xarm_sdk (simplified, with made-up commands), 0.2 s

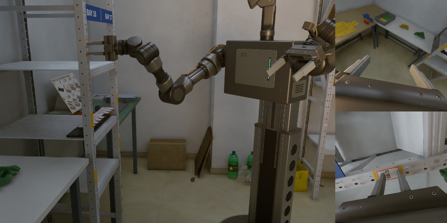R 711 -485 1323, 71 -70 -3, -2 2 -100, 31. L 466 328 1264, 77 -28 -58, -34 -94 0, 110. Base. Camera 1327 806 1380, -62 -74 -25, -77 64 0
right.set_servo_cartesian([710.9, -485.3, 1323.5, -91.8, 0.0, -134.5])
right.set_gripper_position(243)
left.set_servo_cartesian([466.3, 327.6, 1264.2, 179.9, -54.6, -19.9])
left.set_gripper_position(850)
base.move(0.0, 0.0, 0.0)

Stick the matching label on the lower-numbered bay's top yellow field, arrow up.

right.set_servo_cartesian([714.5, -489.0, 1329.1, -90.7, 0.2, -134.5])
left.set_servo_cartesian([465.9, 327.7, 1264.3, 179.9, -54.6, -19.9])
base.move(-0.1, 0.0, 0.0)
